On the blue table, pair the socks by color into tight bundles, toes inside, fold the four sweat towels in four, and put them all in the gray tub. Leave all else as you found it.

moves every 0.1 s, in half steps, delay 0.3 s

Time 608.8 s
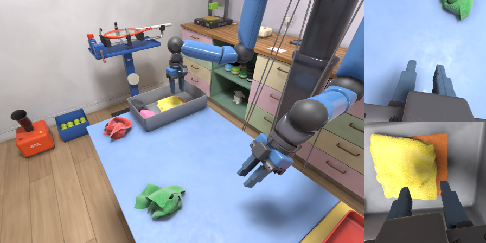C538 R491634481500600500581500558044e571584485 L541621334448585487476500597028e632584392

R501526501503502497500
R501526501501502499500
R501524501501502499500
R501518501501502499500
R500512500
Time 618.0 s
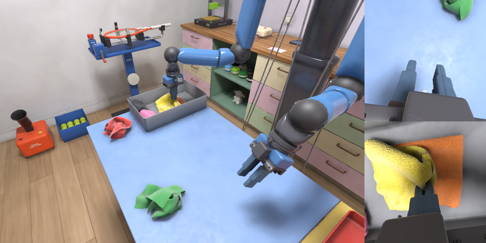C538 R486638477496600498583505556002e567584485 L541621334448585487476500597028e632584392

R481456488493500510500
R480454486493500510500
R478454485493500510500
R478454485493500510500
R480458486493500510500
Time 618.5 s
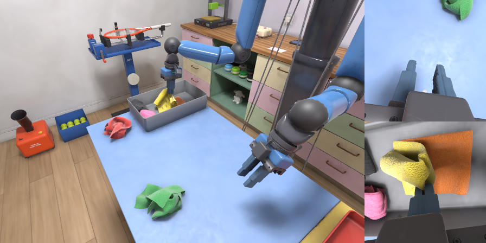C538 R481626473487599492582516555002e567584485 L541621334448585487476500597028e632584392

R480460486495500509500
R483466489494500506500
R489474492496500504500
R496486496497500503500
R499496499
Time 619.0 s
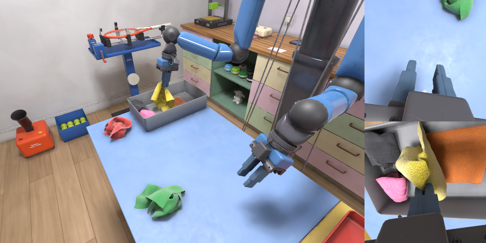C538 R476616470479597486580525554002e563583484 L541621334448585487476500597028e632584392

hold
hold
hold
hold
hold
